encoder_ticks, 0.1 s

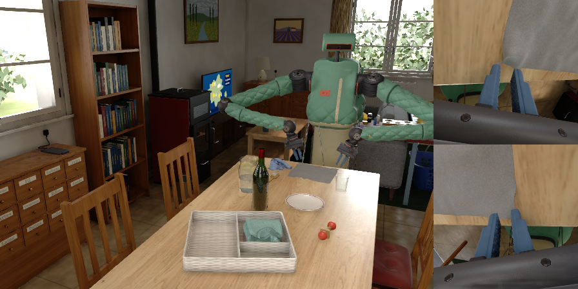R joints 58 58 -91 137 62 -62 80, 459 -124 44, 0 37 -93, -1 -93 -37, 16. L joints 60 58 -92 137 62 -61 79, 460 123 43, 0 -37 -93, -1 -93 37, 16. Torso joints 702. Base. Camera 2655 320 811, -87 -40 -30, -42 91 0
2710,2711,1018,3606,2749,1337,2957,16,2730,2709,997,3603,2751,1349,2951,16,702,0,0,2048

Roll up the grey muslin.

2719,2710,1020,3616,2749,1314,2967,16,2739,2707,1000,3609,2762,1327,2957,16,702,0,0,2048
